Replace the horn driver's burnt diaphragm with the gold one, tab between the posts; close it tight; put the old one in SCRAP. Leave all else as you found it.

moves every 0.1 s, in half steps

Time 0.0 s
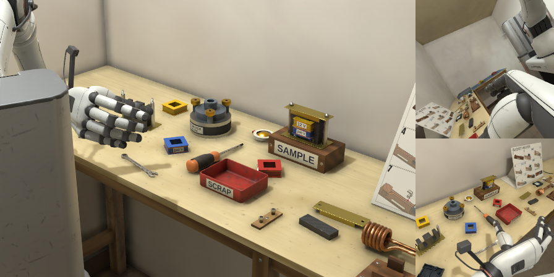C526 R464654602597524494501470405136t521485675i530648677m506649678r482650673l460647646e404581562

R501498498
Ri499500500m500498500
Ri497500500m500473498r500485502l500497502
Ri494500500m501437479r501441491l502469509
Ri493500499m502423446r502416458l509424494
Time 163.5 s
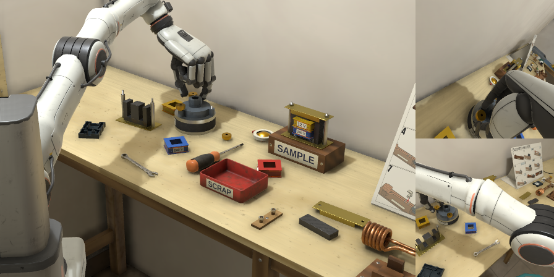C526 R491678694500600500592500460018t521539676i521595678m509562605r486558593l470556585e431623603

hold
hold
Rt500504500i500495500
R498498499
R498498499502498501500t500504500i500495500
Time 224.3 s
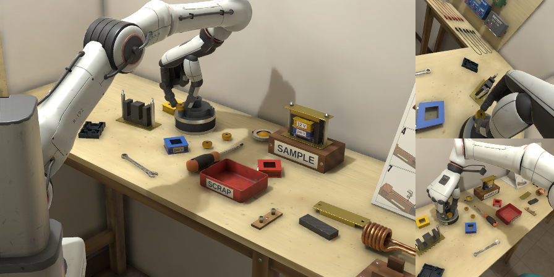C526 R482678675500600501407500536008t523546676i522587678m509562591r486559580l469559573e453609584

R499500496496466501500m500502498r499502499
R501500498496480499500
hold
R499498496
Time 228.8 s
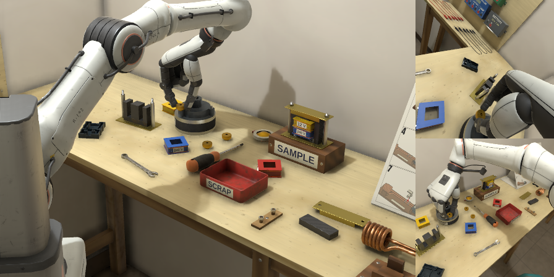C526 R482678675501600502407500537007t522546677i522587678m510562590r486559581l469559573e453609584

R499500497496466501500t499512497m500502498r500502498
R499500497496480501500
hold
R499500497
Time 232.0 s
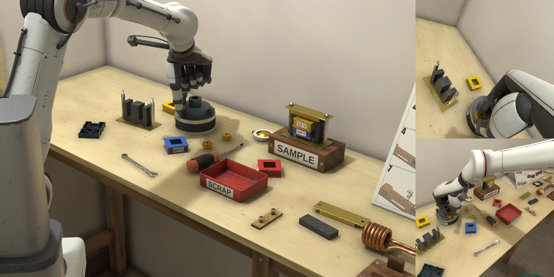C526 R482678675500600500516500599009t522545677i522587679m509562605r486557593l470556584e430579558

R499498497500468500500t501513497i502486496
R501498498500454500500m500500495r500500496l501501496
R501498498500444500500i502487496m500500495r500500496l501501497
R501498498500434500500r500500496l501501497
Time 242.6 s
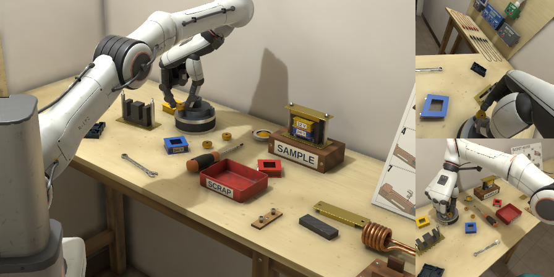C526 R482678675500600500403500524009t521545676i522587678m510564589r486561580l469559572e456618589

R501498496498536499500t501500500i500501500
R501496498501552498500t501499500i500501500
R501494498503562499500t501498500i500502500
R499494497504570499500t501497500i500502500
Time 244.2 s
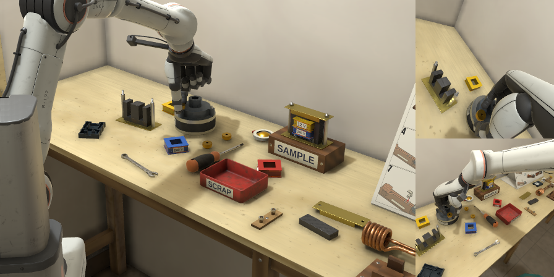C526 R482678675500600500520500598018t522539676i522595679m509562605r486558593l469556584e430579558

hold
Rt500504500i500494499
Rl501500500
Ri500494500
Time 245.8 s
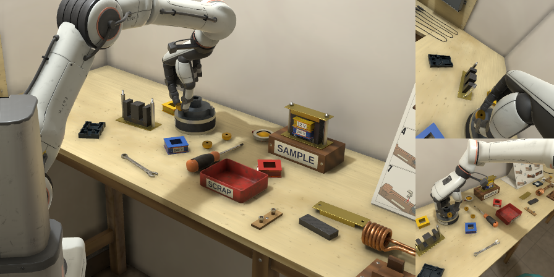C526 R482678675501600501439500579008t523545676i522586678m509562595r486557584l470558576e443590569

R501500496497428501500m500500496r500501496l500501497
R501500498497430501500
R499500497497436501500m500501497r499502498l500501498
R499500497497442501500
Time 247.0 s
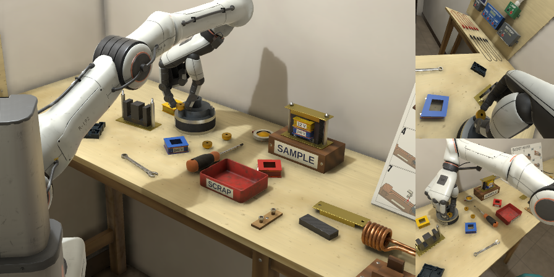C526 R482678675500600500403500524009t522545676i522587678m509564589r486561580l469560572e455618589

R501498496500536500500t500499500i500501500
R501496496502552501500i500501500
R501494496503562499500t500498500i499502500
R499494497503570499500i500502500
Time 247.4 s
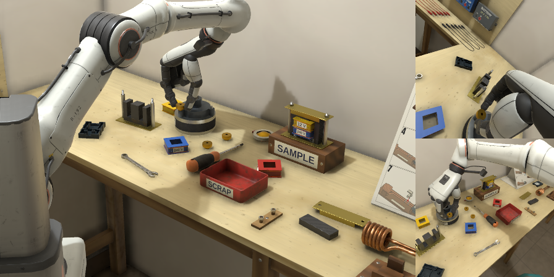C526 R482678675500600498420501560013t522543676i522590678m509564589r486561580l469560572e451603580

R499494497504576499500t501497500i500503500
R499494497504578499500t501498500
R499496496503578499500t500498500i499502500m500497505r500497504l501498505
R497496497503578497500i499502500m500499505r500496506l500498504
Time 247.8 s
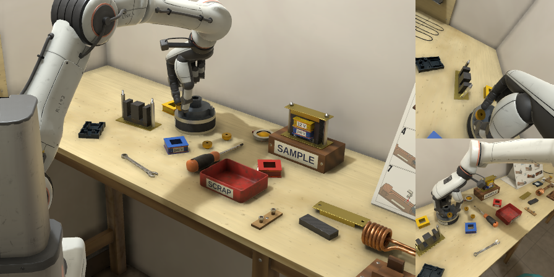C526 R483678675499600498466501594016t522541676i521593678m509562592r486559582l469558575e441588567

R497496497503572497500t499498501m500499510r500498508l501497508
R497494497503566497500r500499505l500499505
R497496497503556499500m499500505l500500504
R497498497503542497500i500499500m499500503r500500503l500500502
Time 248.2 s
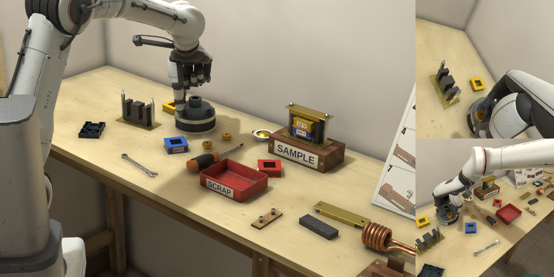C526 R482677675499600499511501599018t522539677i521595678m509562600r486557589l469557581e432580559

R498500499503528497500m499500503r500500503l501500502
Rm500500503r500500503l501500502
Rm500500503r500500503l501500502
Rm500500503
R499498497m500500503r500500502l500499501
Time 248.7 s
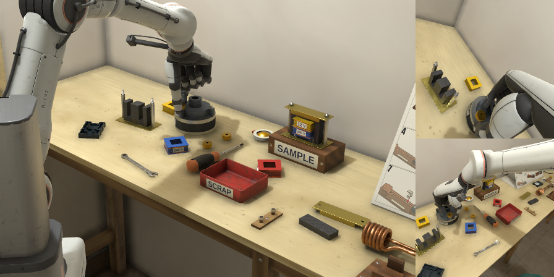C526 R482678675500600500520500598018t521539677i521595678m509561604r486557593l470556584e430579557

Rl500499501
Rt500503500i500497500m500501501
Rt500506500i501494500
Ri501494500m499501500l501500500
Rt500505500i501494500
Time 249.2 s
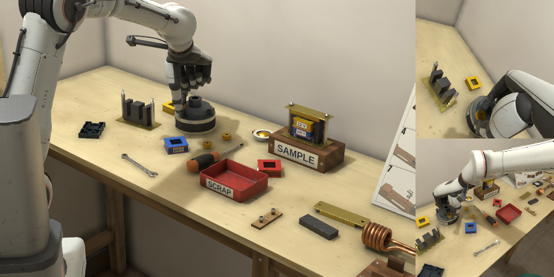C526 R482678675500600500520500598011t522543677i522590678m509562605r486557594l470556585e430579557

R499498497500498500500t500500499i501494500
Rt500501499i500498499
R499500497500498500500t500505498i500495498m501500499r500500499l500500499
R499500497498486499500t501511498i501491497m501500495r500500496l500500496
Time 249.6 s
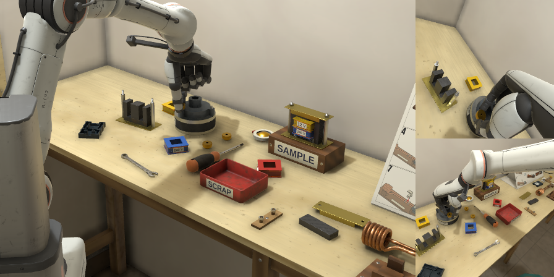C526 R482678675500600500518500598010t522544676i523588678m508562605r486557594l470556584e430579558

R501498498498472499500t501514497i501487496l501500496
R501498498500456500500t501512497m500500495r500500496l501501496
R501498498500444500500m500500496r500500496l501501496
R501498498499436502500t500511497m500500496r500500496
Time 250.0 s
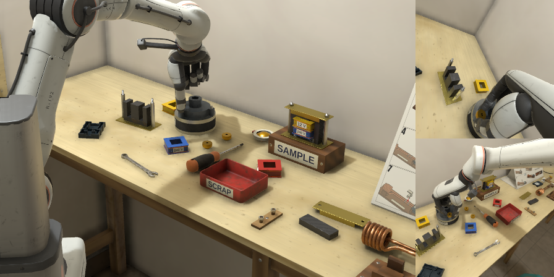C526 R482678675501600500487501599008t522546676i522587678m509563599r486557588l470557579e435582561

R501498498499430502500m500500496r500501496l500501497
R501498498499428502500m500500496r500501496l500501497
R501498498499428502500m500500496r499501496l500501497
R501498498499428502500t499511497m500500496r499501496l500501497
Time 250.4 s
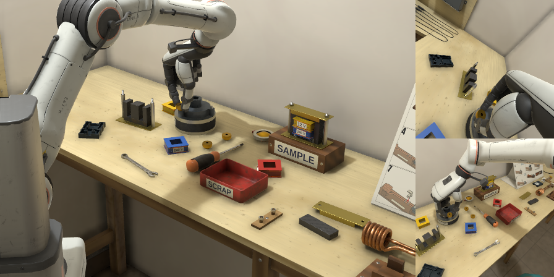C526 R482678675501600500438501579008t522546676i522587678m509563594r486558583l470558575e445592571

R501500498497428501500m500500496l500501497
R499500497497434501500m500501496r500502498l500501498
R499500497497440501500
R499500497496450501500
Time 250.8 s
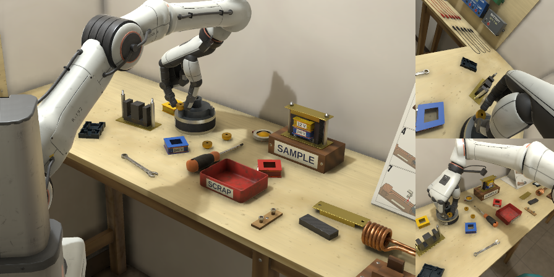C526 R482678675501600502408500539008t522546676i522587678m510564589r486559580l469559573e453607583

R499500497496462501500i502487496r499502499
R499500497497476501500
hold
hold
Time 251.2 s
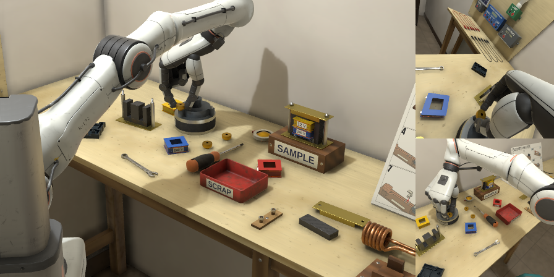C526 R482678675500600501402499521008t522546676i522587678m510564589r485561580l469559572e456618589

hold
R499498497498500499500
hold
R499500497500504500500t499506498i501493498
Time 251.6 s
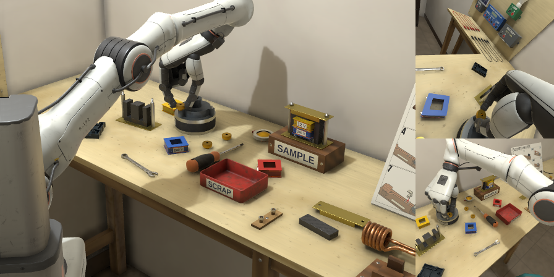C526 R482678675500600500402500521008t522546676i522587678m510564589r485561580l469559572e456619589

R501498498500510500500t501500500i500500501
R501498498500526500500t500499500i500501500
R499498497500544500500t501498500i500501500
R499494497503556499500t500498500i500501499
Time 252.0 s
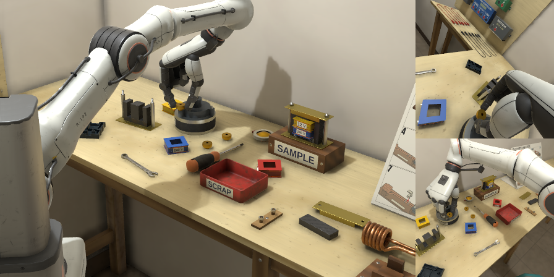C526 R482678675500600499408500539011t522544676i522589678m510564589r485561580l469559572e454610584

R501492498503566499500t500498500i499502500
R499492497503574499500t500496500i500505499m500499506r500497504l501498504
R499494497504578499500i500504500r501496505l500498504
R497494497504578499500t500497500m499498511r500498509l501498508
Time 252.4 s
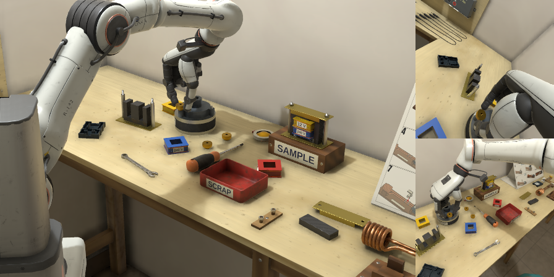C526 R482678675499600498441501581017t522540676i522593678m510563594r486558583l469557575e445592571

R497494495503576497500m499500506r500499505l501498506
R497496497503576497500m499501506r500500504l500500504
R499494497503570497500m500500503r500500503l500500502
R499494497503560497500m500500503r500500503l501500503
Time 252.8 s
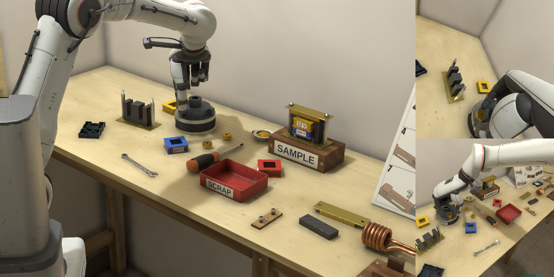C526 R482678675499600499493501600018t522539676i522595678m509562601r486557590l469556581e435582561

R498496499503548497500m500500503r500500503l501500502
R496500499503534499500m500500503r500500503l501500502
R498500499501518498500m500500503l500500501
R499498497501506498500
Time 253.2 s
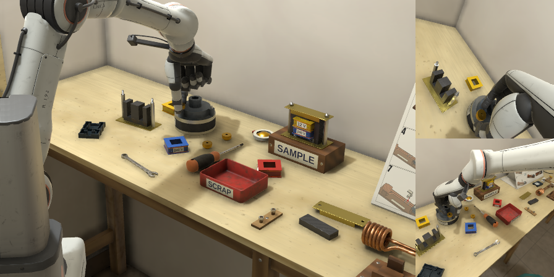C526 R482678675499600500520500598018t522539676i522595678m509562604r486557593l470556584e430579558

hold
hold
Rt500501500i500498500
Rt500504500i500495500
hold
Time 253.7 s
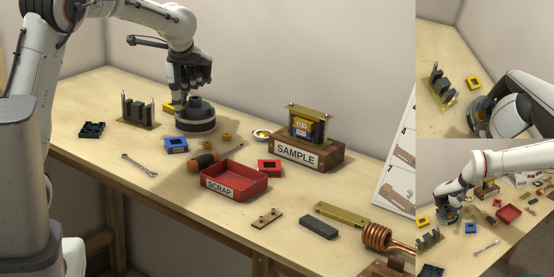C526 R482678675500600500520500598016t522540676i522593678m509562605r486557594l469556584e430579557

R500498500500498500500t500504500i500495500
Rt500503500i500494500
R499500497500496500500t499503500i500494500
R499498497500482500500t500498500i500497500
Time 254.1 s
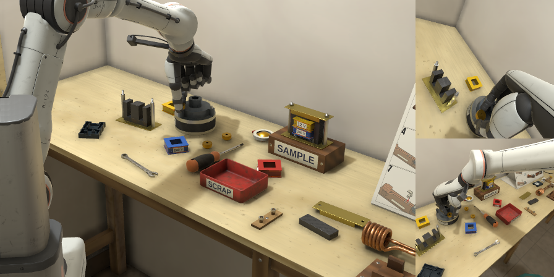C526 R482678675500600500518500598010t522544677i522588679m509562605r486557594l469556584e430579558

R499498497500468500500t500503499i501495498m500500499r500500499
R501500498500454500500t501508498i502490497m500500496r500500496l501500497
R499500497500442500500t501512497i502487496m500499495l501501496
R499498497500436500500m500500495r500500496
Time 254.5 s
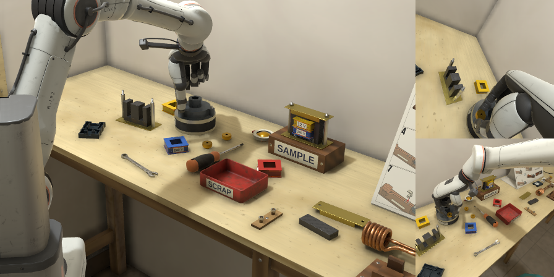C526 R482678675501600500485500599008t522545676i522587678m509562602r486557590l470556582e435582562

R499498497499432502500t501511497i502487496m500500495r500500496l501501496
R501500498499428502500m500500496r500500496
R501500498499428502500m500500496r500501496l500501497
R499498497497428501500m500500496r500501496l500501497
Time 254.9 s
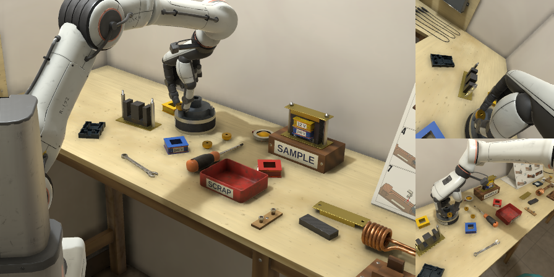C526 R482678675501600501436500577008t522545676i523586678m509562597r486557586l470557578e445592571

R499500496497428501500
R501500496497434501500t500511497m500500496r500501496l500501497
R501500496496440501500m500500496l500501497
R499500497496452501500
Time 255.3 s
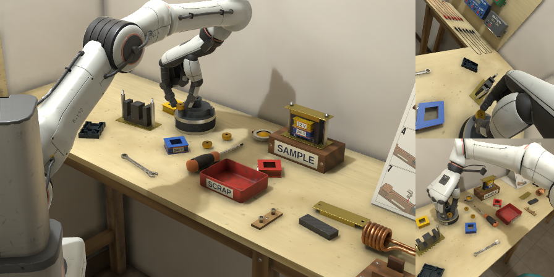C526 R482678675501600501407500536008t522545676i523587678m509562592r486559581l469559574e453609584

R499500497496466501500m500501497r499502498
R499500496497480501500
hold
hold
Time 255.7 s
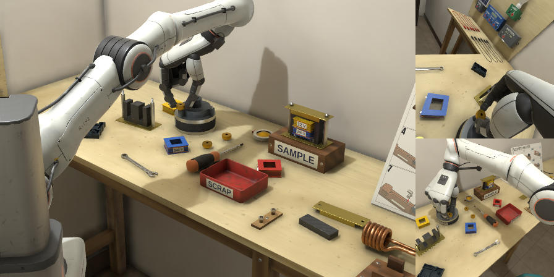C526 R482678675499600501402499520008t522545676i523587678m509563589r486560580l469559573e456619589

hold
R501500498499508497500t501507499i501491498
R501500498499518497500t500502500i500498500
R501498496500534500500t500499500i500501500
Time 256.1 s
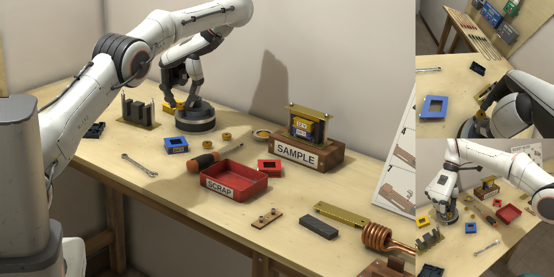C526 R482678675500600500404500527009t521545676i522587679m509563589r486560580l469559573e455616588

R501498498500550500500t501499500i500501500
R501496498500564500500t501498499i500502499
R499494497503572499500t501497500i500502500
R499492496504576499500t500495500i499506499m500500503r500499502l500499502
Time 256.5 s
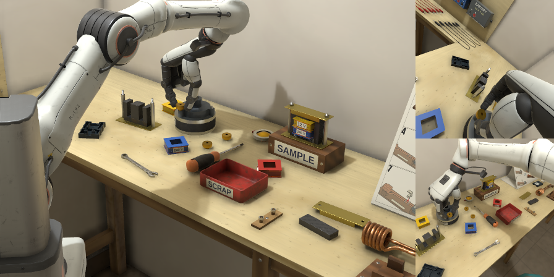C526 R482678675500600498424501565013t522543676i522590678m509563589r486560580l469559573e449599577

R497492495504578499500m500496506r501496505l500500504
R499496497503578497500t500498501i499503500m500499510r500498508l501497507
R497496497503578497500m500500506l501499504
R497494497505572497500m500500504r500500504l501497505
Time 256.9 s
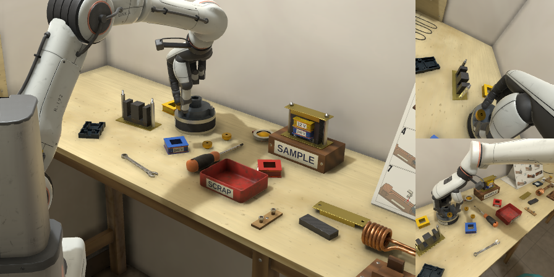C526 R482678675499600498473501596018t521539677i521595678m509561598r486557587l469557579e439585564

R499494497503566497500m499500503r500500503l501498504
R496496499503556499500r500500503l501498504
R496498499503542499500m500500503r500500503
R499500497503528497500m500500503r500500503l500500502
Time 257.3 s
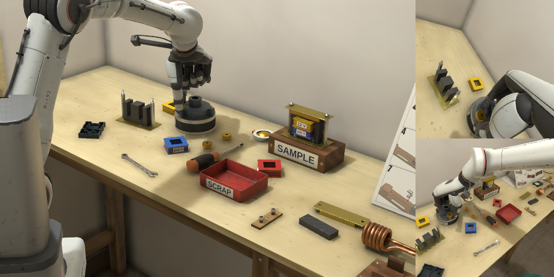C526 R482678675499600500514501599018t521539677i522595678m509561600r486557591l470555583e431580558

R499500497501514496500m500500503r500500503
Rm500500503
R498496499m500501503
hold
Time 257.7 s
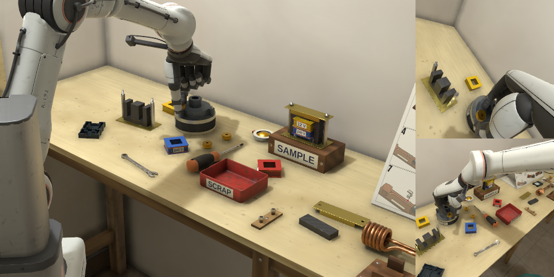C526 R482678675500600500520500598018t522539677i522595678m509561605r486557594l470555585e430579557

Rt500506500i500494500
R501498498500498500500
Rt499506500i500493500
Rt500502500i501493500
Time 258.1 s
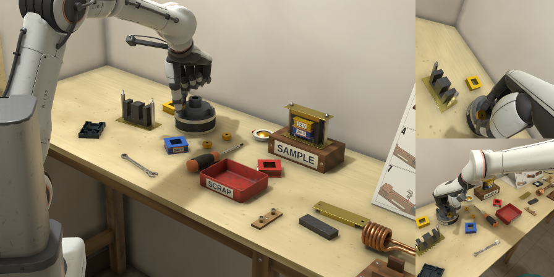C526 R482678675500600500520500598010t522544677i522589679m509562605r486557594l470555585e430579558

R501498498500498500500t500500499i501493500
Rt500504499i501496499
R499500497500492500500t500510498i501492497m500500497r500500497l501501498
R499500497500478500500t500514497i501488496m500499495r500500496l501501496
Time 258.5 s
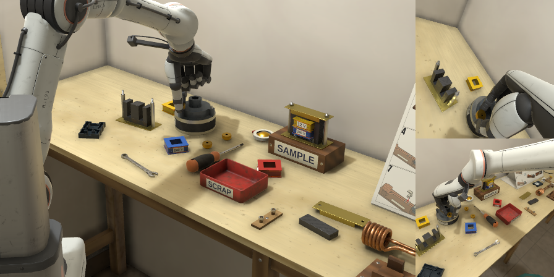C526 R482678675501600500514500599008t522545677i522587679m509562604r486557592l470555583e430579558

R499498497500464500500t500514496i501487496r500500496
R501498498500450500500i502487496m500500495r500500496l501501496
R501498498500440500500m500500495r500500496l501501496
R500498500499434502500r500500496
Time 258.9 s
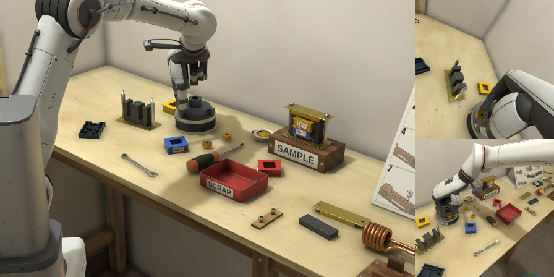C526 R482678675501600500475500597007t522546677i522587679m509562597r486557587l470557578e436583562

R501498498499430502500m500500496r500501496l500501497
R501498498499428502500m500500496r500501496l500501497
R501498498499428502500
R501498498497428501500m500500496r499501496l500501497
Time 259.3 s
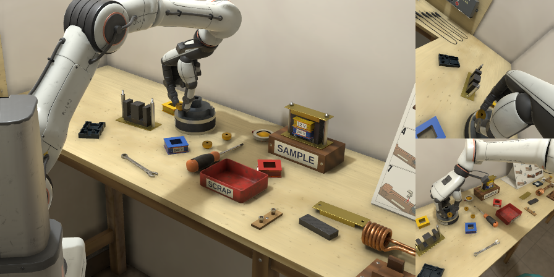C526 R482678675501600501428500570007t522546677i522587678m510562593r486558583l470558575e446593572

R501498498497428501500
R499500497497436501500m500501497r499502498
R499500497497444501500m500502498r500502499l500501499
R499498497496456501500
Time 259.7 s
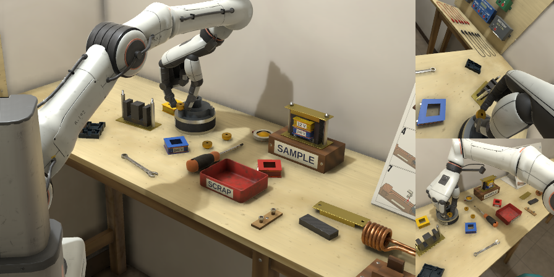C526 R482678675500600501405500531008t522546677i522587679m510563590r486560580l469559573e453610584

R499500497496468501500r500502499
hold
R499500497498496499500
hold
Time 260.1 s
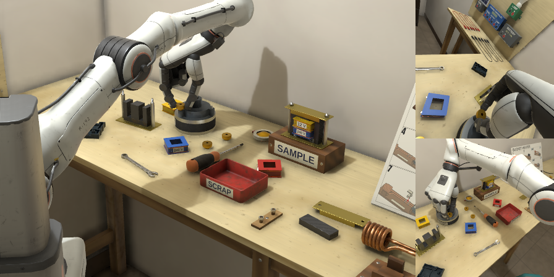C526 R482678675500600501402500520008t522546677i522587678m510564589r486561580l469560572e456619589

hold
R499498497498508499500t500509498i501490497
R501498498500518500500t500503499i500496499
R501498498500534500500t500499500i500501500
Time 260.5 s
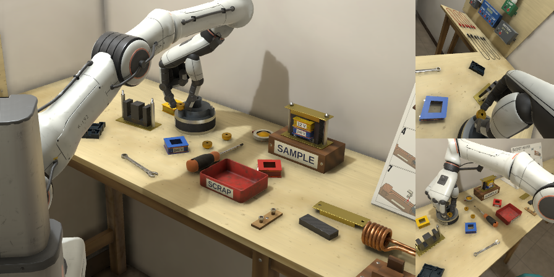C526 R482678675500600499405500530009t521545677i522588679m510564589r486561580l469560572e455616588

R501496498500550500500i500501500
R501494498503562499500t501498500i500502500
R499494497504572499500t501498500i500502500
R499492497504576499500t501494500i500506500m500499502r500499502l500499502
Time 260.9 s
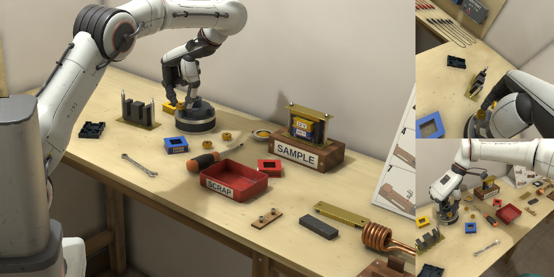C526 R482678675499600498429501571013t522543677i522590679m510564589r486561580l469560572e449599577

R499494497504578499500t500495500m500500503r500500505l500500504
R499494497503578499500t500497500i500503499m499498510r500498505l500498505
R497496497503576497500m499499507r500495506l501497508
R497494497503572497500m500497507r500496506
